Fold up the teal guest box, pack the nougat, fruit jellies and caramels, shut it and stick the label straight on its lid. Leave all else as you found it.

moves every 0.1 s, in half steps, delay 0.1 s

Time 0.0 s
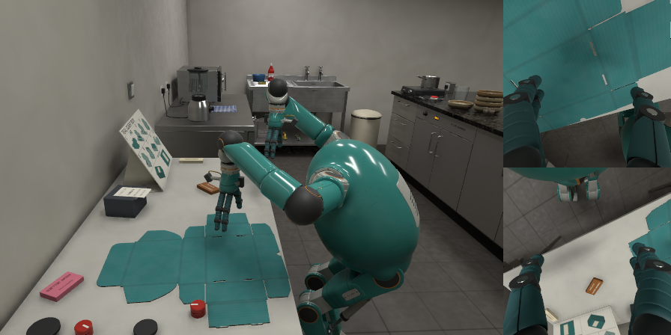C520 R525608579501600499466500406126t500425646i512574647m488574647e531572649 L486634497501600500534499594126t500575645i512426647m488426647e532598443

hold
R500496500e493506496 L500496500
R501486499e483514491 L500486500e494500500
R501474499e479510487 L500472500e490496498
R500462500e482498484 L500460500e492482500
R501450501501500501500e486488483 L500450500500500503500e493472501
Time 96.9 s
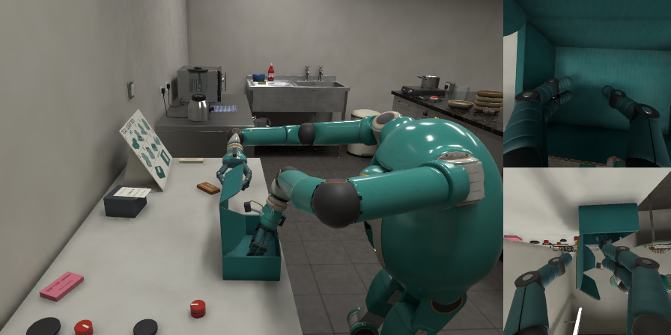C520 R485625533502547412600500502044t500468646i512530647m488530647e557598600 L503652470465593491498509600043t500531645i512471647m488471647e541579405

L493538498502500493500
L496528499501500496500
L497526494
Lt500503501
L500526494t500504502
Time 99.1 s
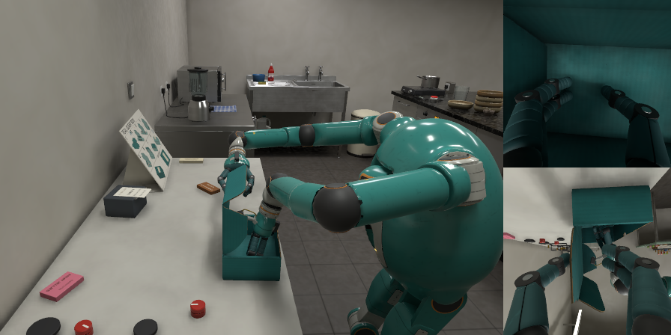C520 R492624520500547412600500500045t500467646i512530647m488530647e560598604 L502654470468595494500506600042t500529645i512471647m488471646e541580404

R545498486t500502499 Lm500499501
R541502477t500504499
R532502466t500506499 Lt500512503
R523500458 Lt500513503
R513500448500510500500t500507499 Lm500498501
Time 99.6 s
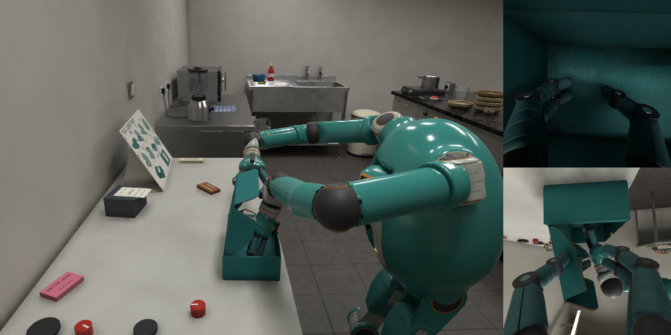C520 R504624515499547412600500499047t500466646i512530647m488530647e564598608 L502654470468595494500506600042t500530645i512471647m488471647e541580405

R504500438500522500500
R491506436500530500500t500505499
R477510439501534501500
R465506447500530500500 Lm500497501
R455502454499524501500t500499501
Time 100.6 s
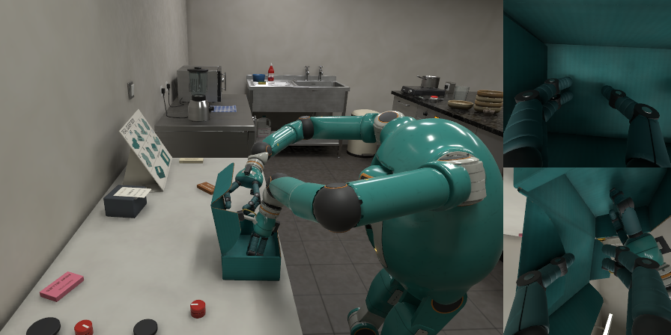C520 R489624492467547418593500463040t500473645i512530647m488530647e553590597 L502654470468595494499506600042t500530645i512471647m488471647e541580405

R445506501t500493501
R445524501 Lm500495501
R453532501t500491502
R500524506503496497500
R558506514504492496500t500491502 Lt500512502m500494501
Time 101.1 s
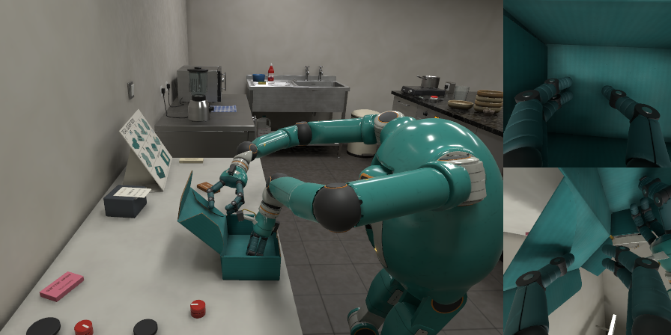C520 R478626492467547418593500463042t500470645i512530647m488530647e551595591 L502654470468595494499506600043t500531645i512471647m488471646e541580405

R592496517504490496500
R597492517504490496500t500497500
R600492514506488494500 Lt500512502m500494501
R596490513506488494500t500501499
R565496509504492496500t500504499
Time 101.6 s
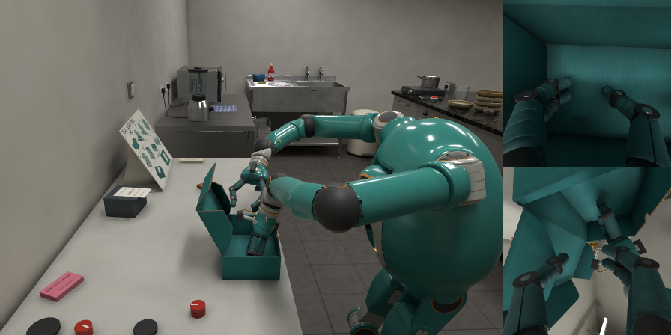C520 R503624496477552418596498472049t500464646i512530647m488530647e559587606 L502654470468595494499506600043t500530645i512471647m488471646e541580405

R525500503t500505499 Lm500493502
Lt500511502
R497502500
hold
hold
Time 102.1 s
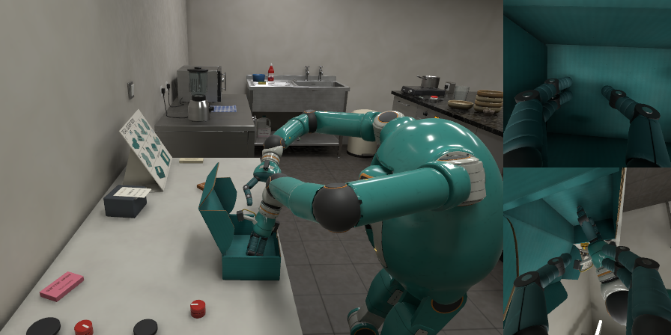C520 R509623497479553418596497474044t500468645i512530647m488530647e560586607 L502654470468595494499506600043t500530645i512471647m488470646e541580405

R497504500
R497506500
hold
hold
R499498540 L504492496
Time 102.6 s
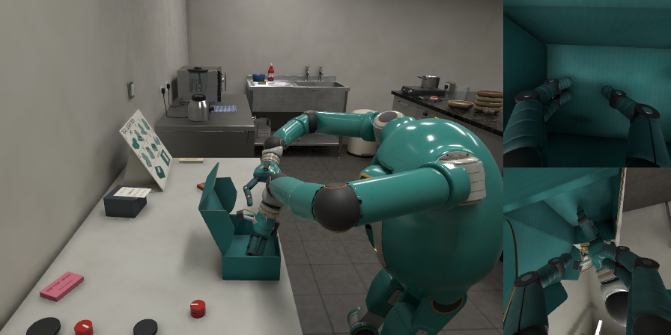C520 R510624497479553418596497474044t500469645i512530647m488530647e560586607 L502654471468595494499506600043t500530645i512471647m488470646e541580405

R502492579 L504458496
R506486595500498500500 L503428503t500503501m500501500
R510490591501494501500 L507418502t500494499m500504499
R513500577504482510500 L506422500t500491499m500505499
R515506564508468517500 L503426494
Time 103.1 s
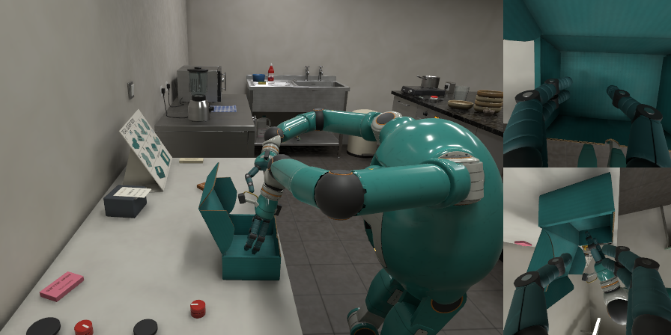C520 R512621519482554418598501480044t500469645i512530647m488530647e574586620 L503637470468595492499508600049t500535646i512471647m488468647e542570403

R516510560510460521500 L503430477t500496499m500502499
R519508557511458523500 L505436459
R522508557512458524500 L505450439
R519508557512458524500 L502464425
R519510557511458523500 L500478419e545482440
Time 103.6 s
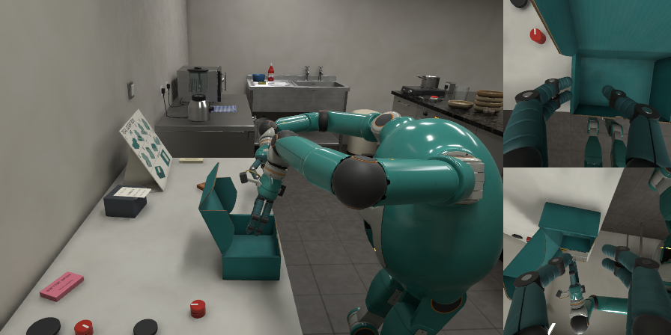C520 R517623535501561421595524519044t500469645i512530647m488530647e578588622 L504620457469595492499508600044t500531645i512471647m488470646e550561392

R519508557511460523500 L497486417e547486443
R519508557512460524500 L497492417e549492444
R522506557512458524500 L498492421
R522508557512460521500 L501498452
R519504557514460523500 L499498484
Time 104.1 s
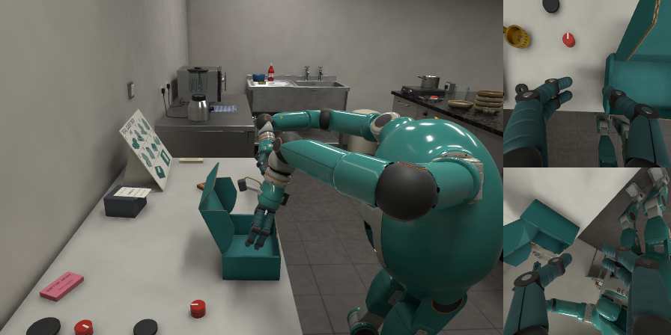C520 R523624551514571431573539556044t500469645i512530647m488530647e581586625 L503617437469595493499507600044t500531645i512471647m488470646e562559378

R519506557512460524500
R519506557511460523500
R520508555512460521500
R520506555512458524500
R522504557512458524500
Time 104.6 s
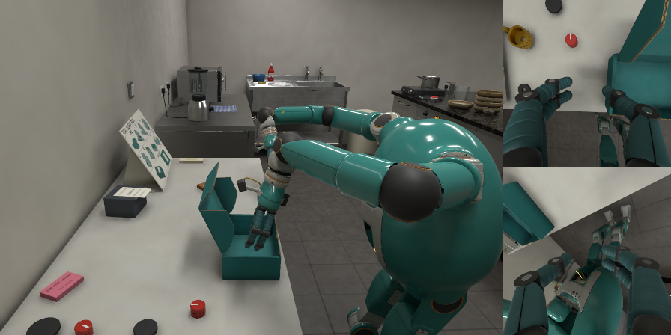C520 R529626567520582447536544582044t500469645i512530647m488530647e585583627 L503617437469595492499508600044t500531645i512471647m488470646e562559378

R522506557511460523500
R520506555511460523500
R522506557512458524500e532474513
R522504557512460524500
R522504557512460524500
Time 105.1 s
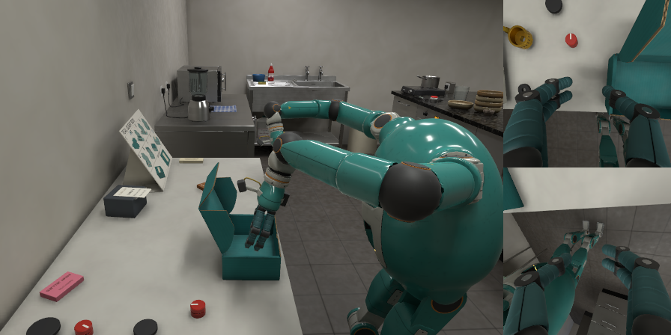C520 R535627583517592464491538592044t500469645i512530647m488530647e594576631 L503617437469595492499508600044t500531645i512471647m488470646e562559379

R522506557512460521500
R522506557511460523500
R523506555512460524500
R525504557512460524500
R522504557512458524500
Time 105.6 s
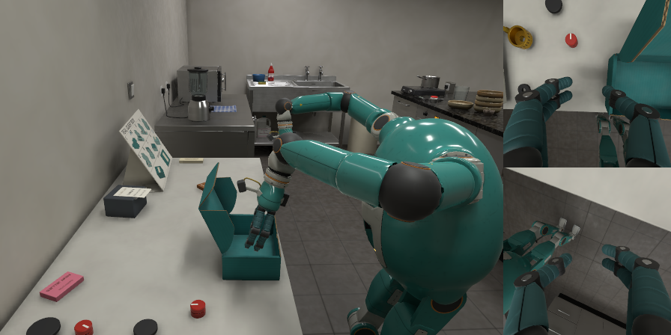C520 R541629599506598480450521584044t500469645i512530647m488530647e608566634 L503617437469595492499508600044t500531645i512471647m488470646e562559379

R523506558512458524500
R523506558512460524500 L500502500
R522504554511462523500
R514502534507476513500
hold
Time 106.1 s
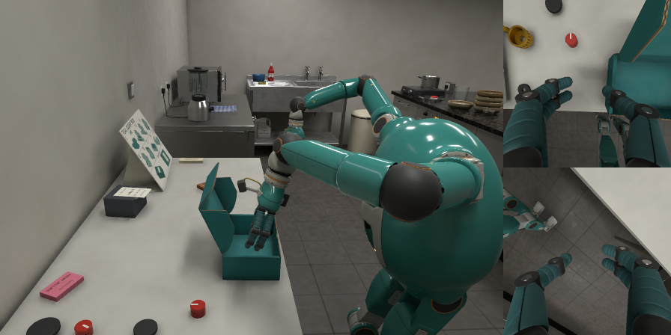C520 R546630613491599490423500563044t500469645i512530647m488530647e621550630 L503617437469595492499508600044t500531645i512471647m488470646e562559379

hold
R500500500500500500500
hold
hold
hold
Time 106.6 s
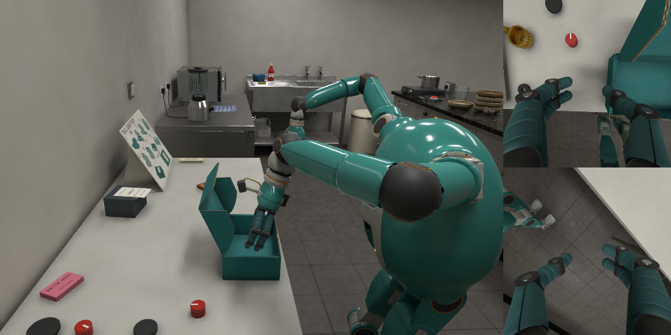C520 R546630613491599490422500563044t500469645i512530647m488530647e621550630 L503617437469595492499508600044t500531645i512471647m488470646e562559379

hold
L500500500
R501500499
hold
L501500501
hold
L500500500
B500499502
B501496506
B502492513
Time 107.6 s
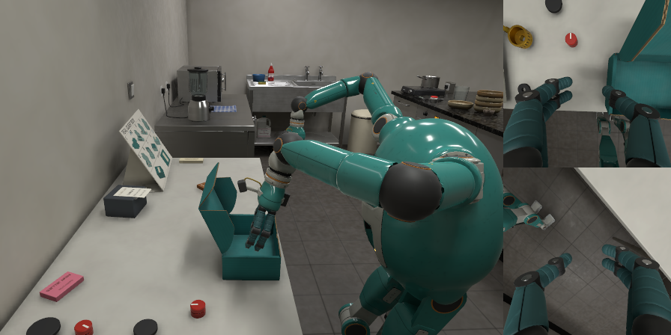C520 R546630613492599490422500563044t500469645i512530647m488530647e620550631 L504617437469595492499508600044t500531645i512471647m488470646e563559379

B503487520
B503483526
B504479532
B506476537
B507473542
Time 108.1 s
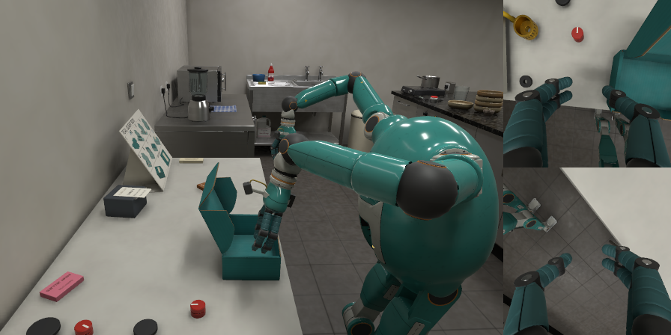C520 R534630613493599489417500555044t500469645i512530647m488530647e604550639 L508617434470595489489508599044t500531645i512471647m488470646e574559382

B507470547
B507468551
B508466554
B509465556
B509464557
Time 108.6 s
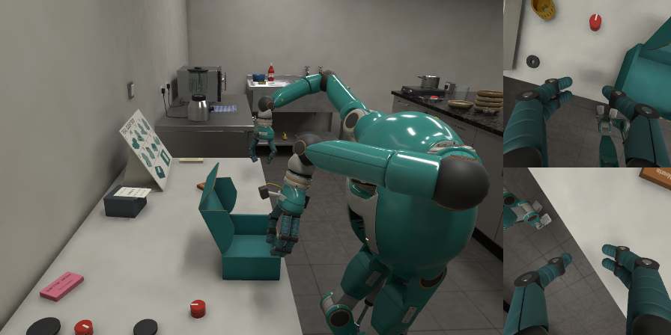C520 R509630611495599488408500538044t500469645i512530647m488530647e571550650 L518617430472595484471508595044t500531645i512471647m488470646e592559392

B509463558
B509463557
B509464557
B508466554
B508467552
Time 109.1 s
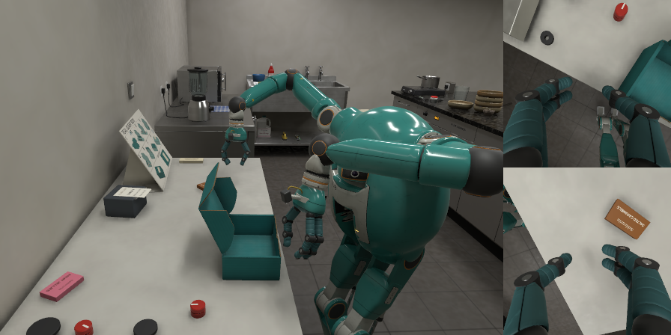C520 R480630602498599487401500517044t500469645i512530647m488530647e534550654 L529617428477595478450508587044t500531645i512471647m488470646e611559407

B507469549
B507472545
B506475539
B505478534
B504482529
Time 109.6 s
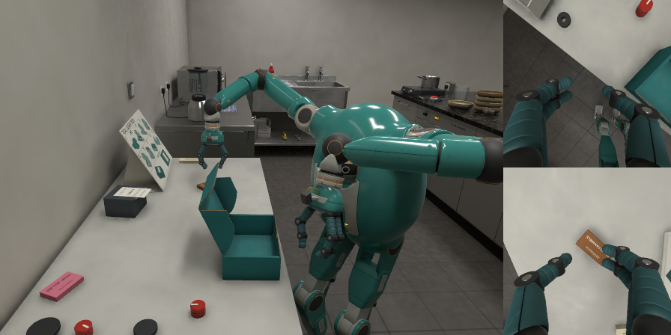C520 R460630591500599487400500500044t500469645i512530647m488530647e505550651 L538617428481595474436508577044t500531645i512471647m488470646e622559421

B503486523
B502490516
B501494509
hold
hold
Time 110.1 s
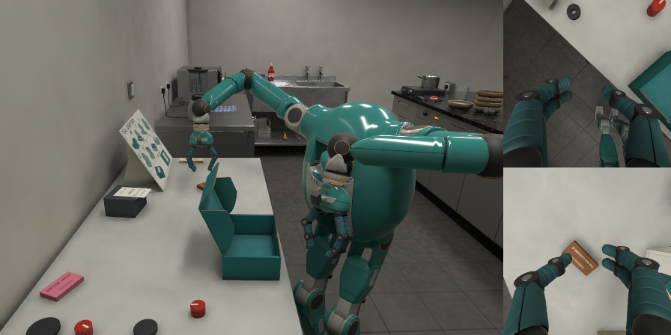C520 R453630586501599487400500493044t500469645i512530647m488530647e496550650 L542617428483595473431508572044t500531645i512471647m488470646e625559425

R491506539500520500500t500498500i500502500m500502500
R479514582500538500500t500495500i500506500m500505500
R475514597500544500500
R476516596500546500500m500504500
R475516594500546500500
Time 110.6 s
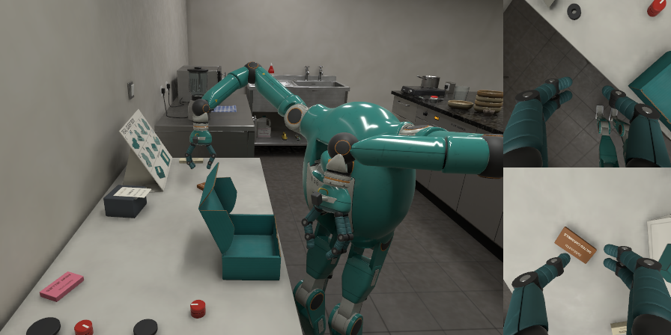C520 R449632603497599487402500521052t500465645i512534647m488534647e504540650 L542617428482595473431508572044t500531645i512471647m488470646e625559425

R475516594500546500500
R475514594500546500500
R478514594500544500500
R476516593500544500500
R476516593501546501500
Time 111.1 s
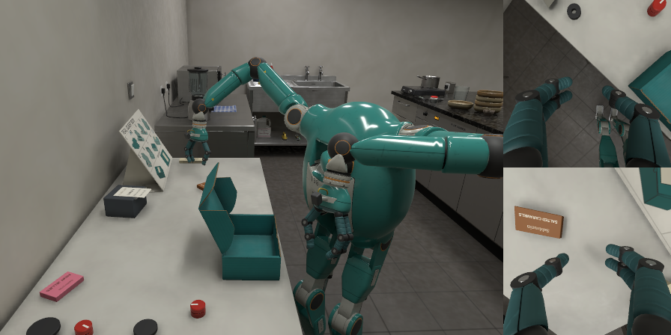C520 R442636629492599489420500561054t500464645i512535647m488535647e506538650 L542617428482595473431508572044t500531645i512471647m488470646e625559425

R476516593501546501500
R476516593500546500500
R475516592500544500500
R475516592501544499500
R475516594501546499500
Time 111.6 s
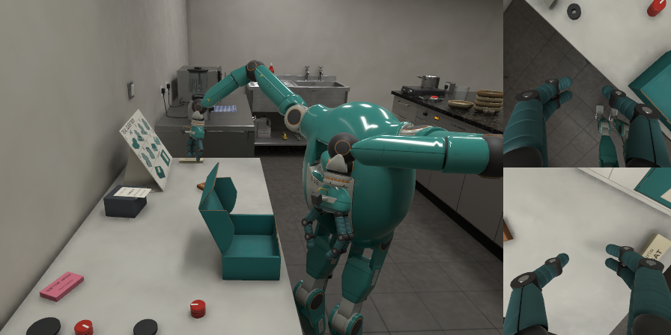C520 R435641655488599493454500589054t500464645i512535647m488535647e503544652 L542617428482595473431508572044t500531645i512471647m488470646e625559425

R476516593501546501500
R476516593501546501500
R478514586500542500500
R487510552500526500500
hold
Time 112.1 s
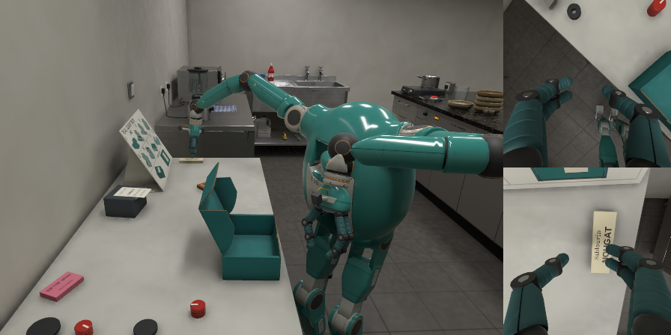C520 R428644680487599498493501600054t500464645i512535647m488535647e497555653 L542617428482595473431508572044t500531645i512471647m488470646e625559425

hold
hold
hold
R499500501
R497512506
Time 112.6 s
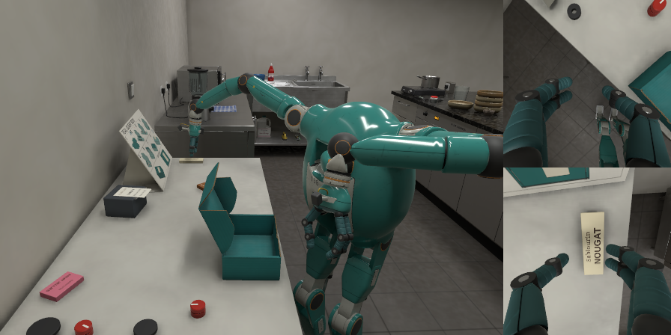C520 R428645680486599499494500600054t500464645i512535647m488535647e497555653 L542617428483595473431508572044t500531645i512471647m488470646e625559425

R493536513500502500500
R491550514
R497550508500502500500
R500534503
R500516500
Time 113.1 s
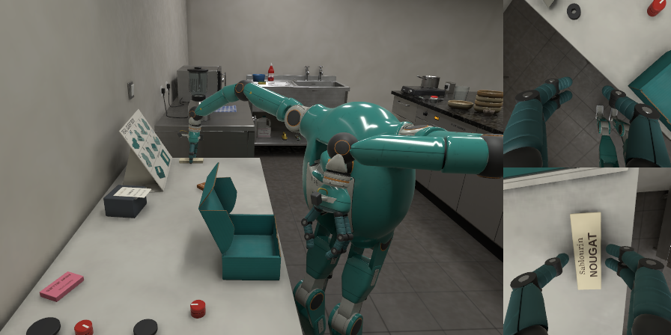C520 R427654683486599499496500600054t500464645i512535647m488534646e494563653 L542617428483595473431508572044t500531645i512471647m488470646e625559425

hold
hold
Rm500502501
Rt500505500i500495500m500496501
hold
Ri500495500m500496501
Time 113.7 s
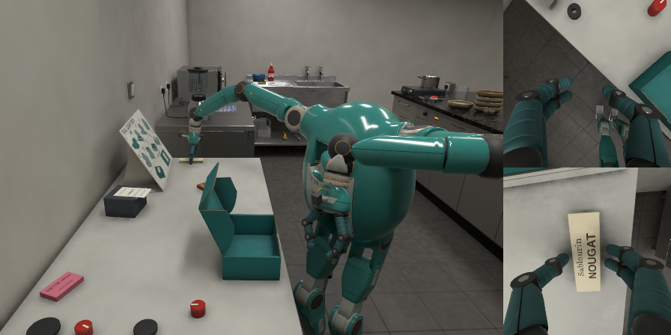C520 R427655683486599500496499600051t500466645i512534647m488534646e493564653 L542617428483595473431508572044t500531645i512471647m488470646e625559425

Rt500505500i500495500m500496501
Rt500505500i500495500m500496501
Rt500505500i500494500m500496500
Rt500505500i500495500m500495500
Rt500499500i500499500
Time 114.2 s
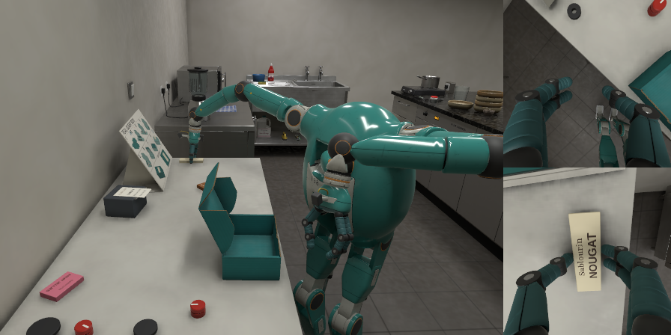C520 R427654683486599501496499600040t500473646i512527647m488532646e493563653 L542617428483595473431508572044t500531645i512471647m488470646e625559425

Rt500499500
Rt500504499i500496499m500498500
Rt500511497i500491498m500493499
Rt500517495i500486496m500488498
Rt500516495i500485496m500487498
Rt500515495i500483495
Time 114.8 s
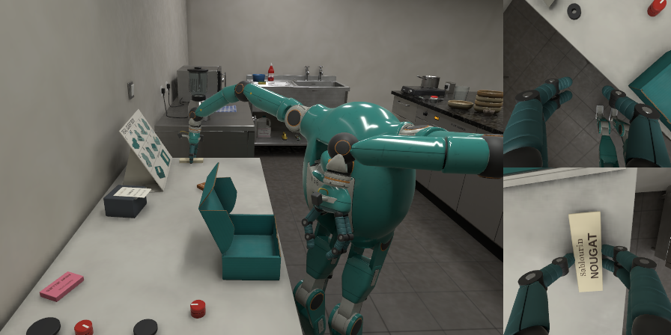C520 R427655683486599500496499600035t500475645i512526647m488528645e493564653 L542617428482595473431508572044t500531645i512471647m488470646e625559425

Rt500515495
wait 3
R499506493
hold
R499506493
Re493498496
R499504493
R497504491499498501500
R499504496500498500500e494496494
